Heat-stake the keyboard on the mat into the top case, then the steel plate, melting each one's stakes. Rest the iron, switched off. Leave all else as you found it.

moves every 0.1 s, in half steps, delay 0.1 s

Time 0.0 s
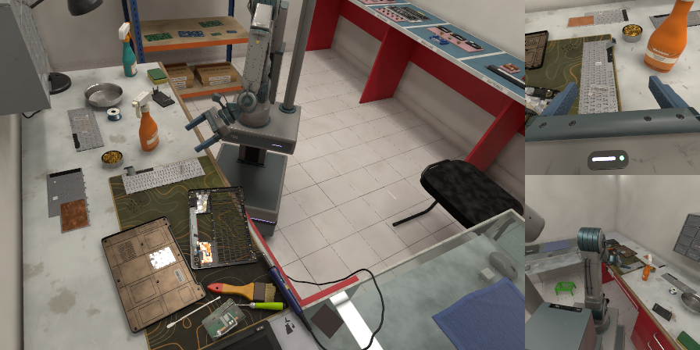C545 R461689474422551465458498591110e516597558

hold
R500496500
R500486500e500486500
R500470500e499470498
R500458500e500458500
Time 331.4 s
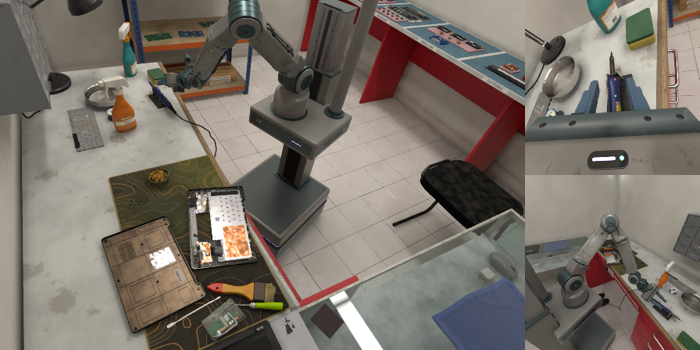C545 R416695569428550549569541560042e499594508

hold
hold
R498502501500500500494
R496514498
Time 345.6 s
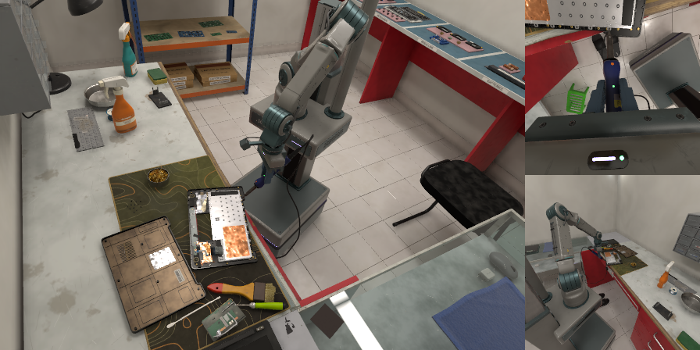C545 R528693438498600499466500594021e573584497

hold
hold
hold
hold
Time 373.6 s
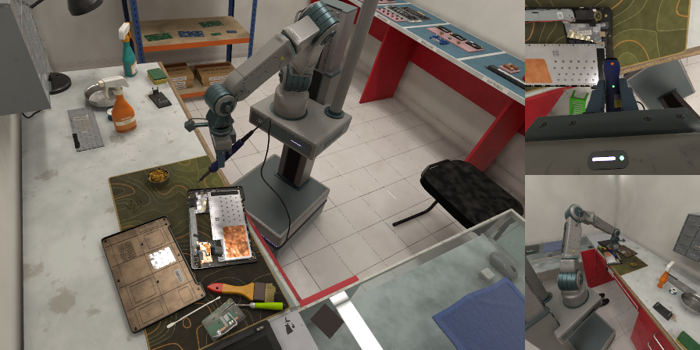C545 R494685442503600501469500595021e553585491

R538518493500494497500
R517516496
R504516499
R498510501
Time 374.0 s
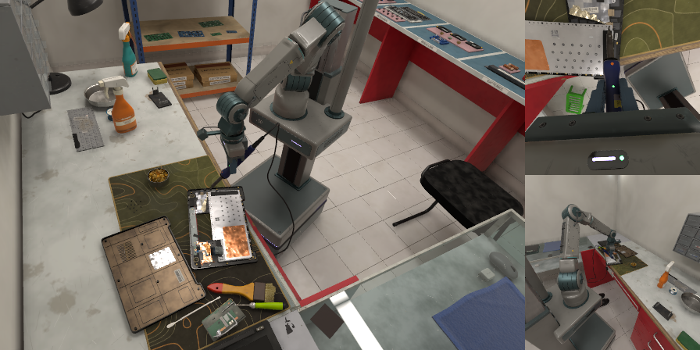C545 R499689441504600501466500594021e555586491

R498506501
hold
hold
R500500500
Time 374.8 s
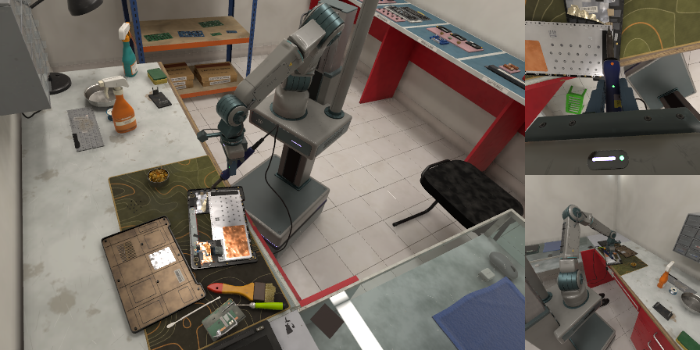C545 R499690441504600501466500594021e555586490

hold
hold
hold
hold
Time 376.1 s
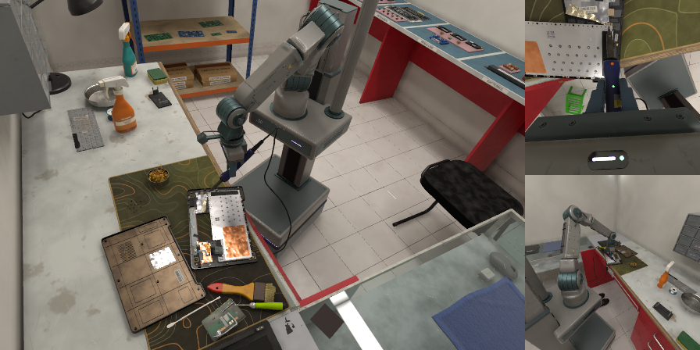C545 R499692441504600501466500594021e555587489

hold
hold
R503496500
R503494500
hold
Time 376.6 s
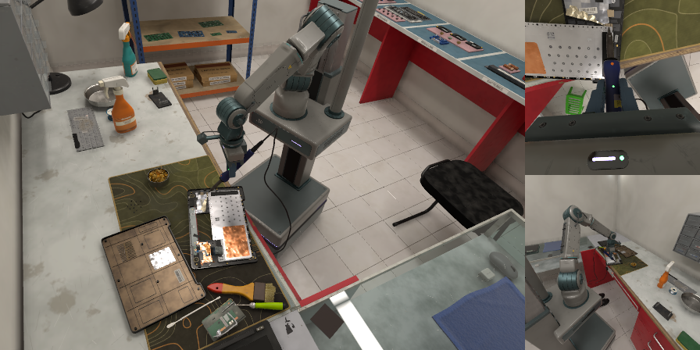C545 R499692441504600501466500594021e555587489

hold
R500500500
R500502500
hold
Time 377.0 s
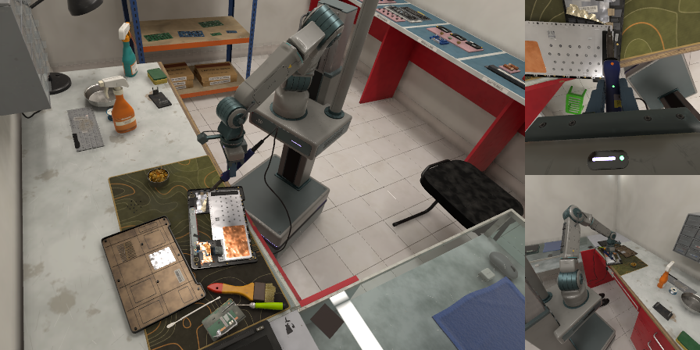C545 R499692441504600501466500594021e555587489

R501502502
R500502503
hold
hold
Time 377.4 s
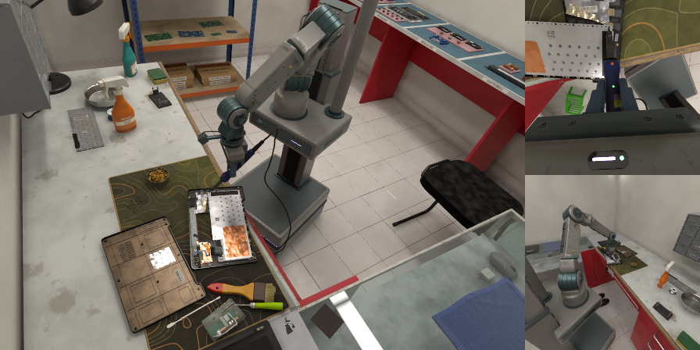C545 R499692441503600501466500594021e555587489

hold
hold
hold
hold
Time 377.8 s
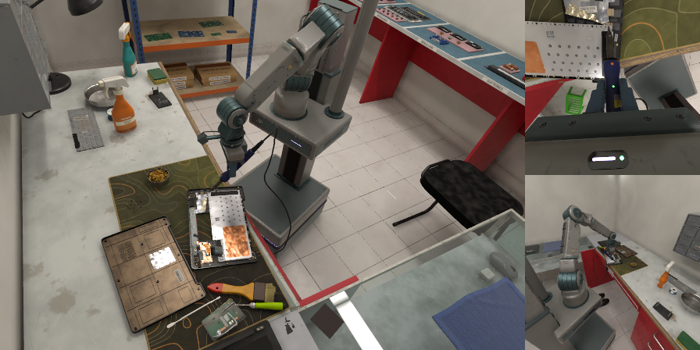C545 R499692441504600501466500594021e555587489

hold
hold
hold
hold
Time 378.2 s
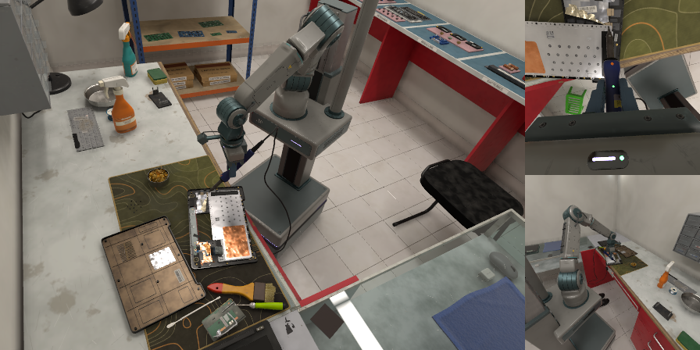C545 R499693441504600501466500594021e555587489

R500502500
R502502499
hold
hold
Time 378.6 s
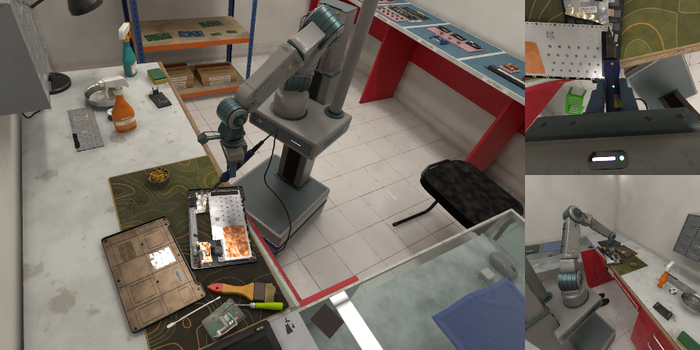C545 R499693441503600501467500594021e555587489

hold
hold
hold
R501496502
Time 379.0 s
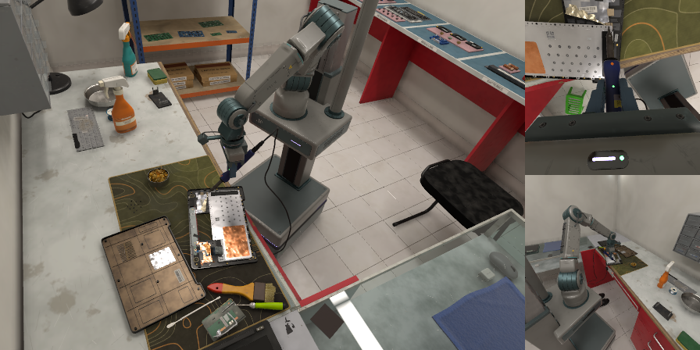C545 R499693441503600501467500594021e555587489

R502492496
R506492472
R510496451
R507502461
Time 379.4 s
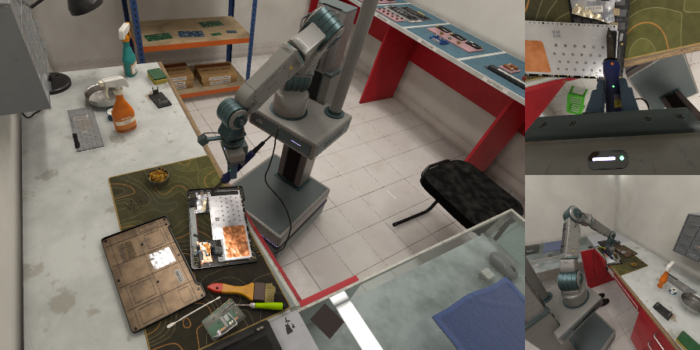C545 R500692437504600501466500594021e555588488

R502504486
R498502501
R500502503
hold
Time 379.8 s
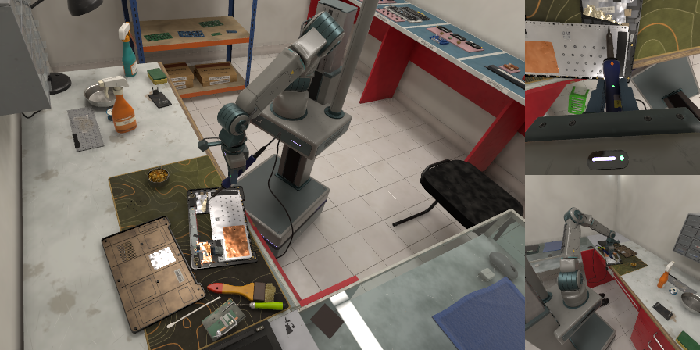C545 R501692434504600501466500594021e555590486

hold
hold
hold
hold
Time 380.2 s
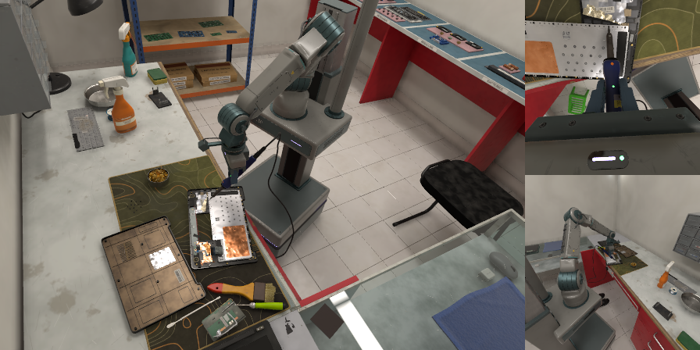C545 R501692434504600501466500594021e555590486

hold
R500500500
hold
hold
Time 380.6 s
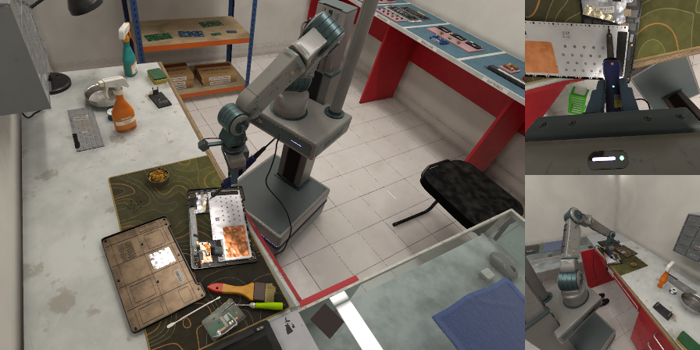C545 R501693434504600501466500594021e555590486

R500502500
hold
R502500499
hold
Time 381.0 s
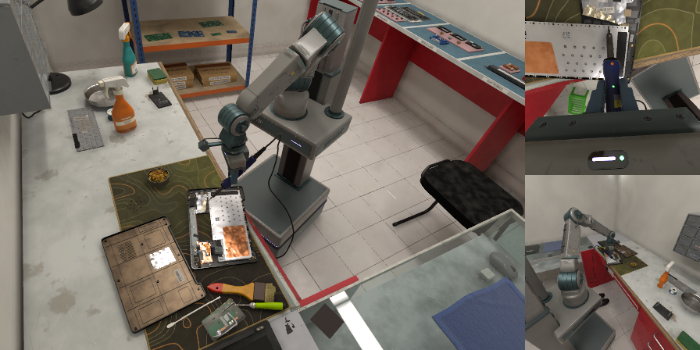C545 R501693434503600501467500594021e555590486

R500500500
hold
hold
hold
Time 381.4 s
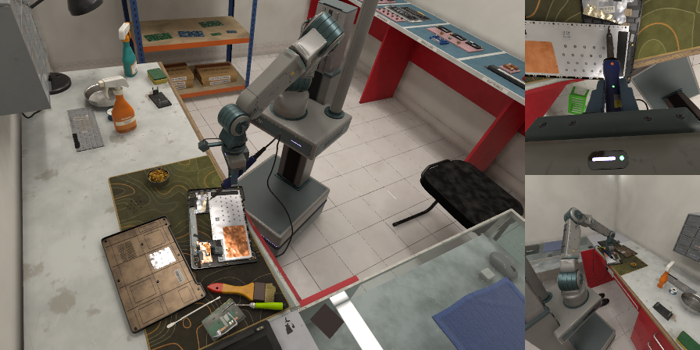C545 R501693434504600501466500594021e555590486

hold
hold
R500496500
R502492496
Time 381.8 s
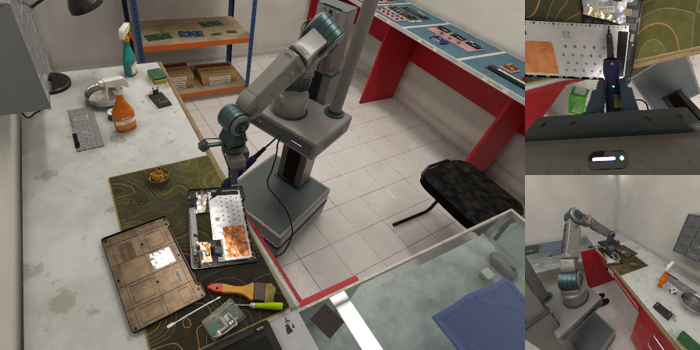C545 R501693434504600501466500594021e555590486

R506492469
R511496443
R511502456
R505504483
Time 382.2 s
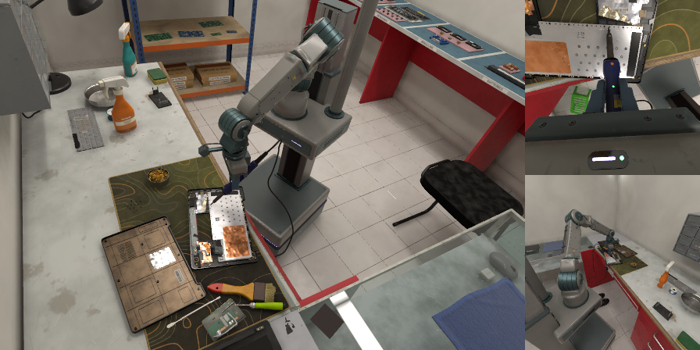C545 R503692425504600502466499594021e556594482

R500502500
R498504501
hold
hold
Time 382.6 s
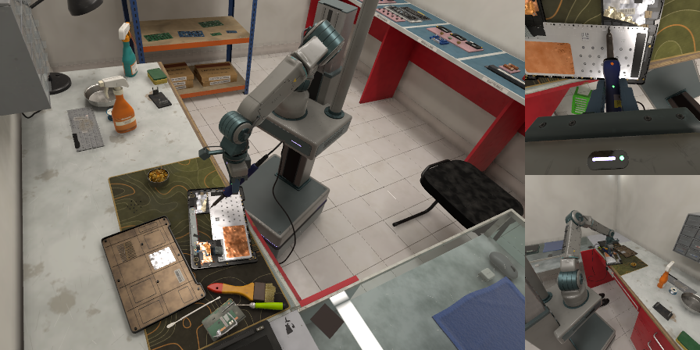C545 R503693425503600501466500594021e556594482

hold
hold
hold
hold
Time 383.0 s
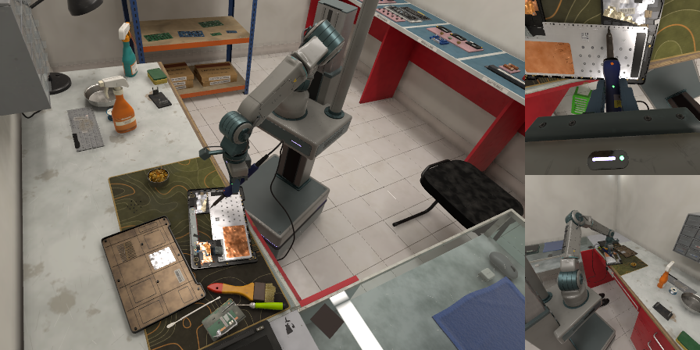C545 R503693425503600501466500594021e556594482

hold
hold
R503500500
hold
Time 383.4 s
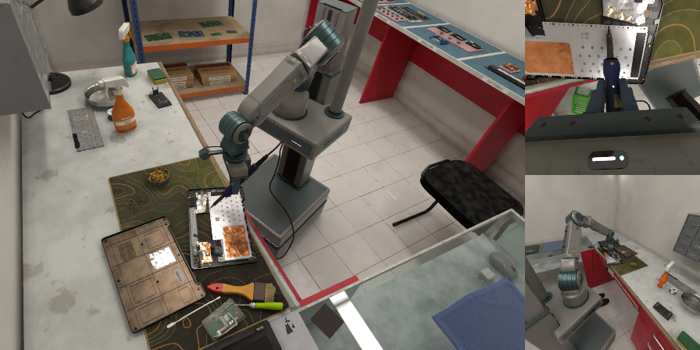C545 R503693425504600501466500594021e556594482

hold
R498500501
hold
hold
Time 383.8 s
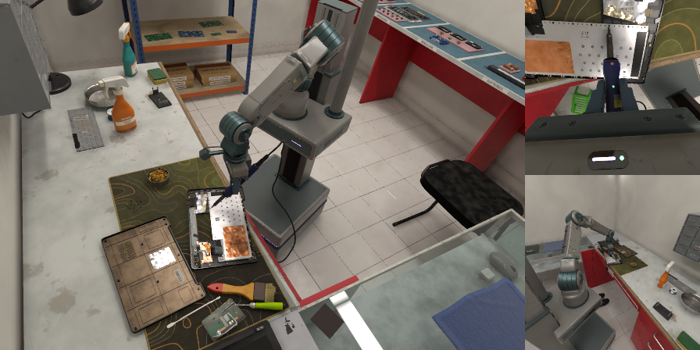C545 R503693425504600501466500594021e556594482

R498500501
hold
hold
hold
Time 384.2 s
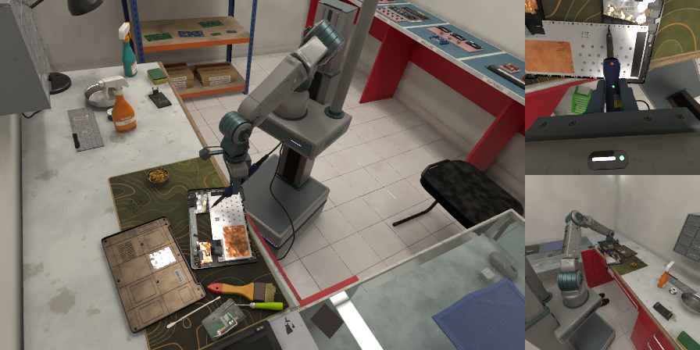C545 R503693425504600501466500594021e556594482

hold
R498498501
R498496501
hold
R500496500
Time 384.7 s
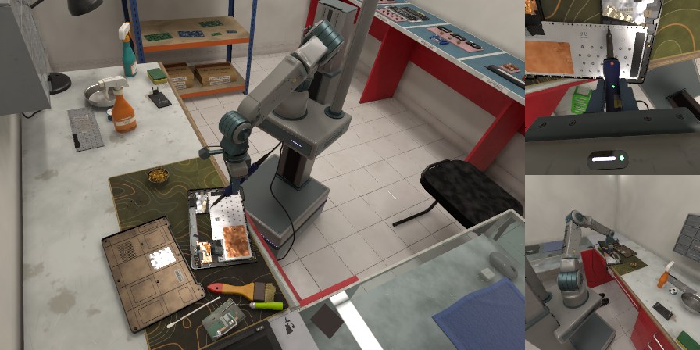C545 R503692426504600501466500594021e556594482

R500498500
R502500499
R502502499
R500504500
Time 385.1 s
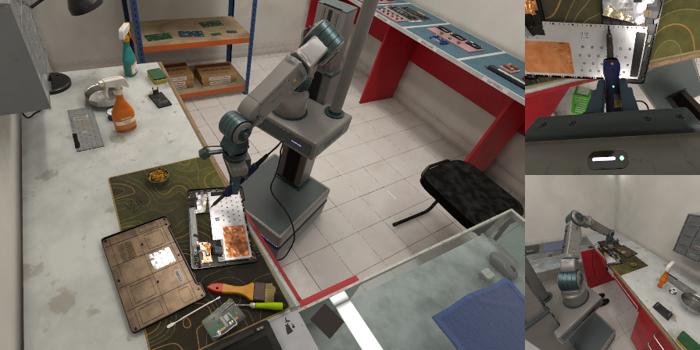C545 R503692425504600501466500594021e556594482

hold
hold
hold
hold
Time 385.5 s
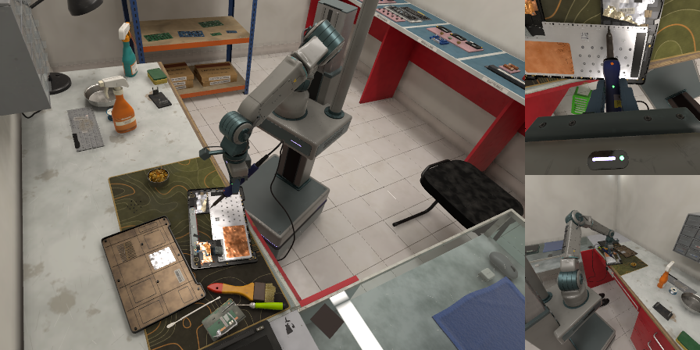C545 R503693425503600501466500594021e556594482

hold
hold
hold
hold
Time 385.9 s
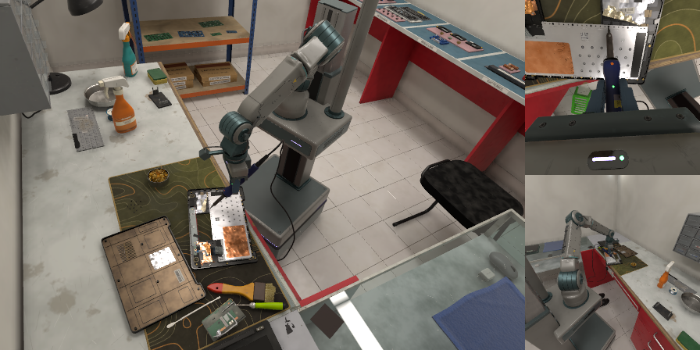C545 R503693426504600501466500594021e556594482

R500496500
R502492496
R508492471
R510496448
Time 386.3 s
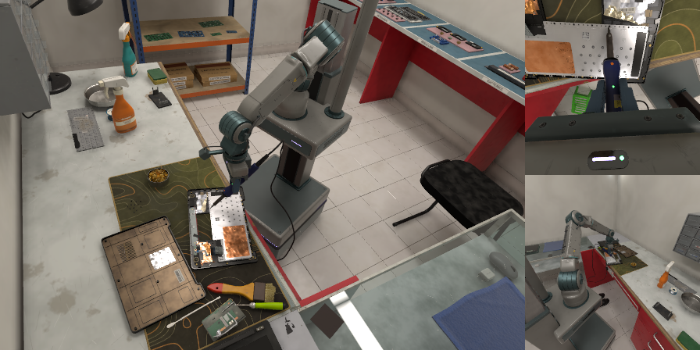C545 R504692423504600501466500594021e556595481

R508502458
R503504485
R500502500
hold
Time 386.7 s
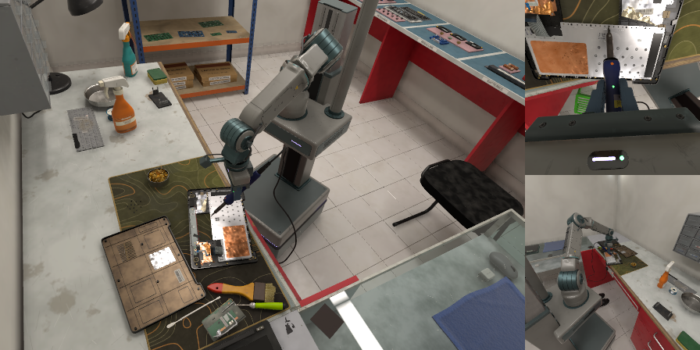C545 R505693418504600501466500594021e556598478

hold
hold
hold
hold
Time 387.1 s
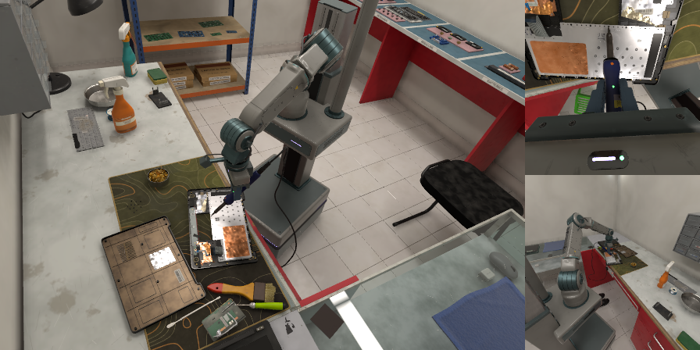C545 R505693418504600501466500594021e556598478

R500500500
hold
hold
hold
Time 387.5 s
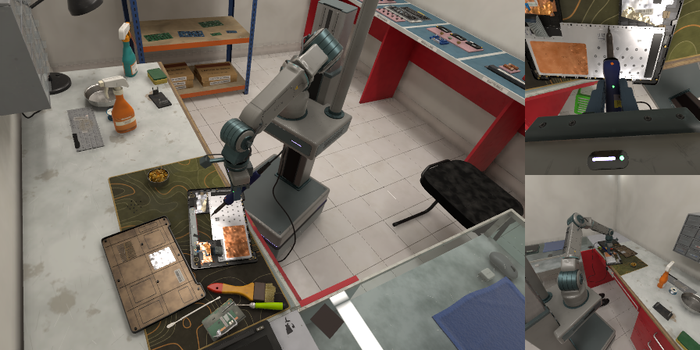C545 R505693418504600501466500594021e556598478

R501502502
hold
hold
R500500500
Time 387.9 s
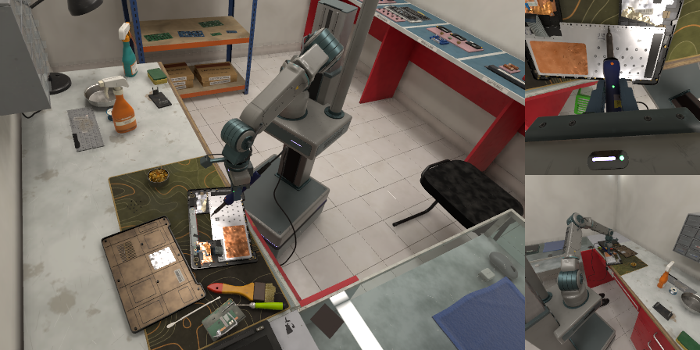C545 R505693418503600501466500594021e556598478

hold
hold
hold
hold
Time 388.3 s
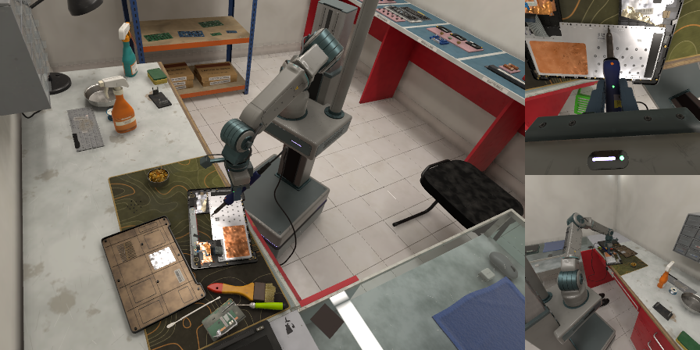C545 R505693418504600501466500594021e556598478

hold
hold
hold
R500496500
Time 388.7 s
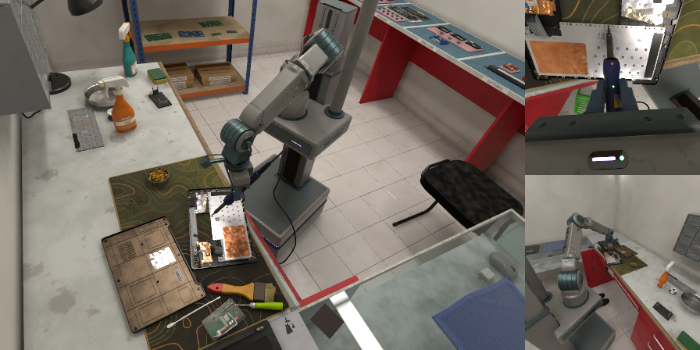C545 R505693418504600501466500594021e556598478

R502492496
R506492469
R513496446
R509504457500500500500
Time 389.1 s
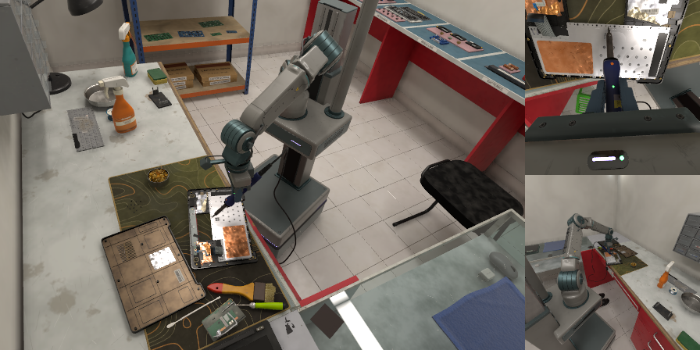C545 R506692413504600501466500594021e556600477

hold
R498500501
R498502501
hold
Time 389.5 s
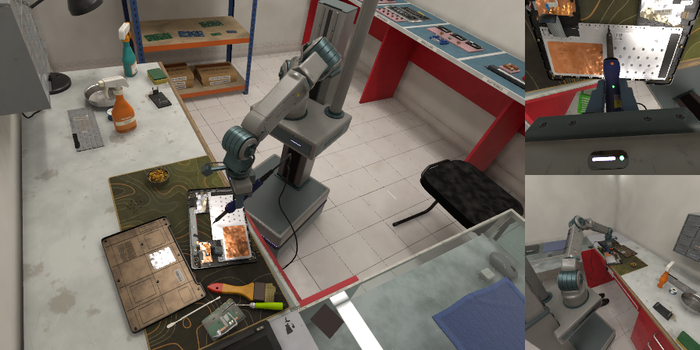C545 R507693410504600501466500594021e555603475

hold
hold
hold
hold
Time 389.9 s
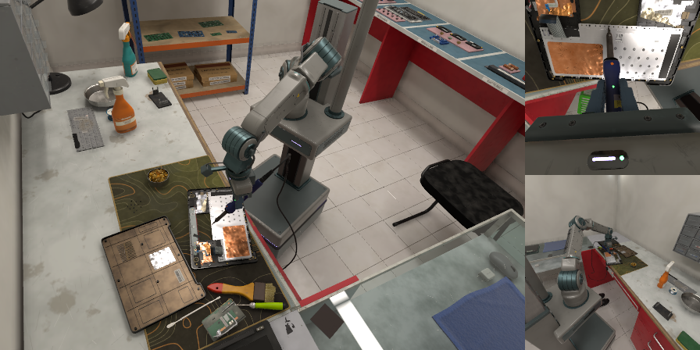C545 R506693410504600501466500594021e555603475

hold
hold
hold
R501500502
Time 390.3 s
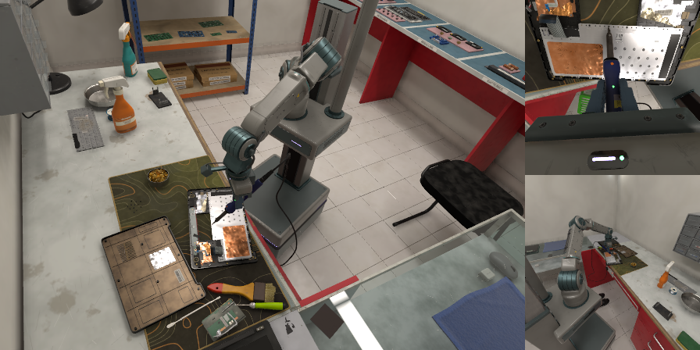C545 R506693410504600501466500594021e555603475

hold
hold
R500500500
hold
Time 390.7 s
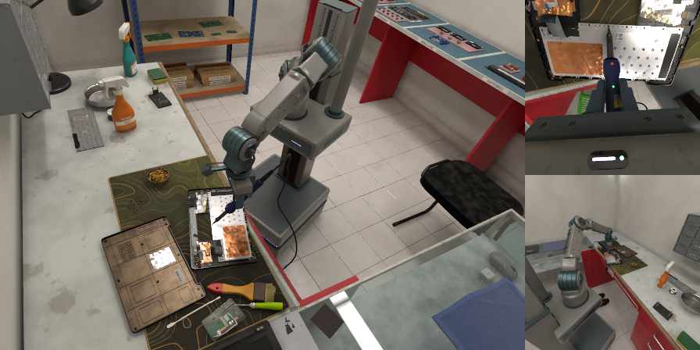C545 R507693410504600501466500594021e555603475

hold
hold
R500500500
hold
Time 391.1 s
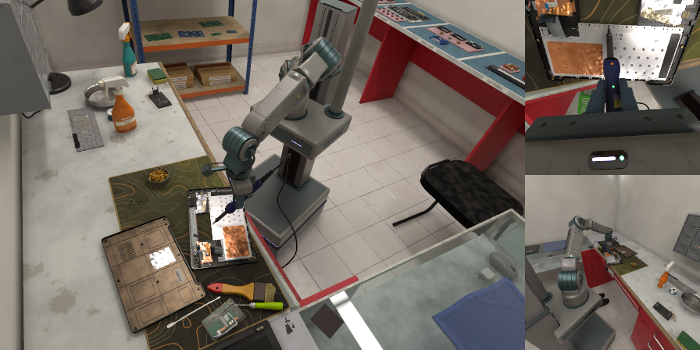C545 R507693410504600501467500594021e555603475

hold
hold
hold
R500500500
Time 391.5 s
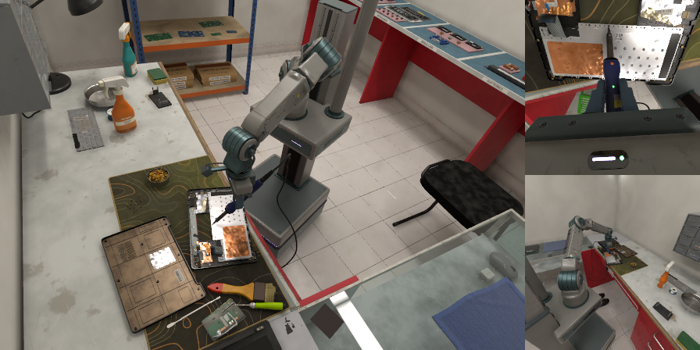C545 R507693410504600501466500594021e555603475

hold
hold
hold
hold
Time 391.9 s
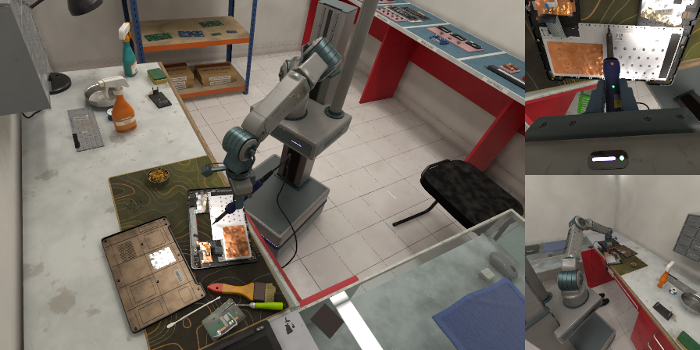C545 R507693410504600501467500594021e555603475

R498500501
hold
R498496501
R502492496
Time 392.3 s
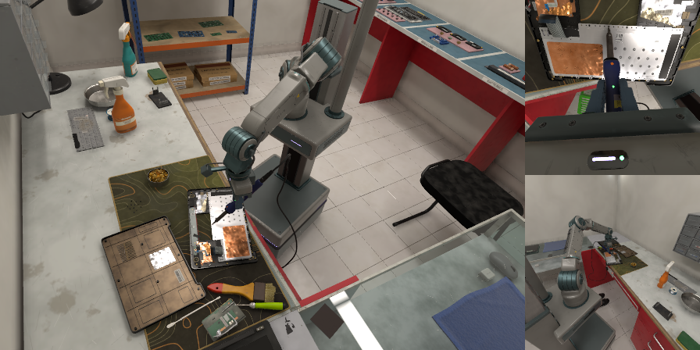C545 R506693410504600501466500594021e555603475

R508492468
R514496443
R511502456
R505504483
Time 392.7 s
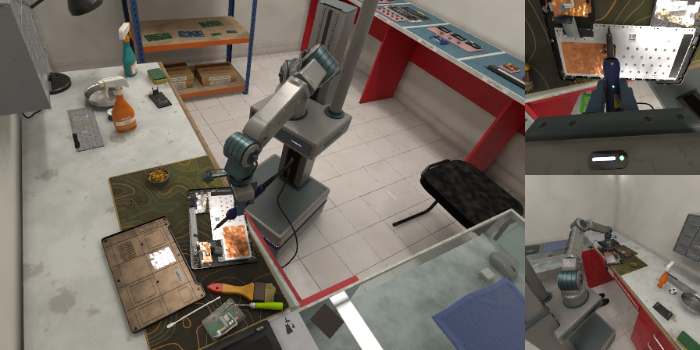C545 R508693401504600502466499594021e554609471

R499502498
hold
hold
hold
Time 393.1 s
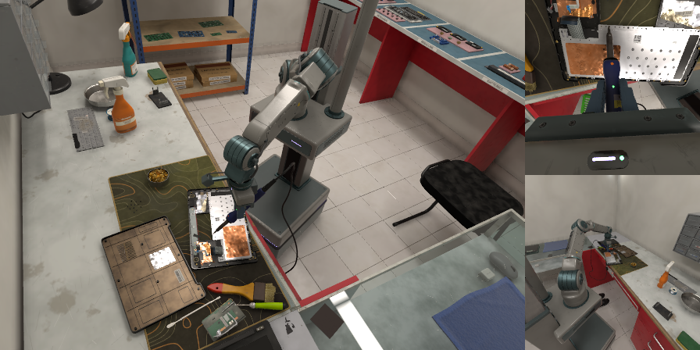C545 R508693401504600501466500594021e554609471

R501500502
hold
hold
hold
